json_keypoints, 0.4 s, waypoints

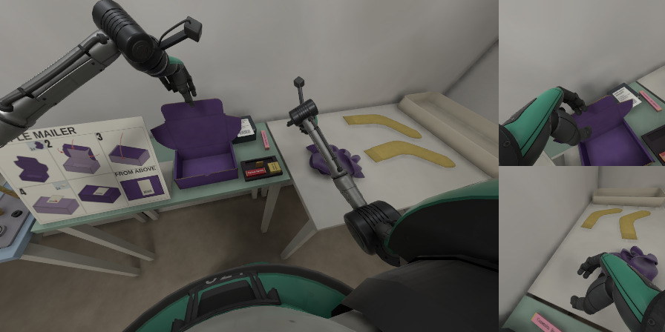R 590 -344 140, 62 14 -78, 5 -99 -14, 44, tips 15 17 125, 24 76 125, 6 77 125, -10 41 66, -22 39 59. L 572 35 316, 7 -21 -98, -100 1 -7, 29, tips 15 -25 124, 24 -68 126, 6 -69 125, -10 -40 66, -21 -39 59. Base. Camera 96 -19 577, 59 -16 -79, -24 -97 1
{"right": {"points": [516.6, -361.0, 233.5, 588.9, -312.4, 145.0, 591.9, -375.5, 135.9], "thumb": [14.6, 17.4, 124.6], "index": [23.5, 75.8, 125.2], "middle": [6.0, 76.6, 125.3], "ring": [-10.1, 40.6, 66.0], "little": [-21.7, 39.0, 59.5]}, "left": {"points": [563.5, 59.7, 433.6, 547.4, 35.3, 314.7, 595.9, 34.6, 318.2], "thumb": [15.0, -24.9, 124.4], "index": [23.7, -68.5, 125.6], "middle": [5.9, -68.5, 125.1], "ring": [-10.0, -40.1, 66.0], "little": [-21.5, -38.8, 59.3]}, "base": [0.0, 0.0, 0.000]}

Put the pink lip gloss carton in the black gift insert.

{"right": {"points": [563.6, -281.5, 177.5, 621.7, -240.5, 75.7, 618.3, -304.1, 68.3], "thumb": [14.6, 17.1, 124.6], "index": [23.8, 75.9, 125.2], "little": [-21.4, 39.1, 59.5]}, "left": {"points": [606.1, 102.9, 422.4, 594.4, 71.5, 304.6, 642.6, 70.7, 310.0], "thumb": [15.2, -24.9, 124.4], "index": [23.0, -68.1, 125.6], "ring": [-10.0, -40.5, 65.7], "little": [-21.3, -39.0, 59.2]}, "base": [0.0, -0.1, 0.000]}
